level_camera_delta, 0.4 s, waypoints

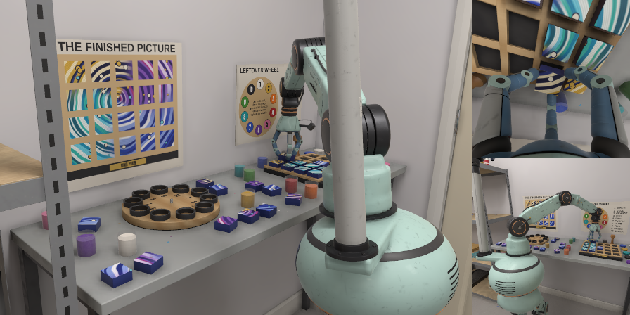R 202 386 1553, 0 100 -1, -86 0 -51, 48, tips 0 -31 146, 29 16 147, -28 17 146. Base. Camera 1297, 1 25 97, 100 -2 0

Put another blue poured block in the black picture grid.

R501514500500498500484t500512496i482491493m517491494
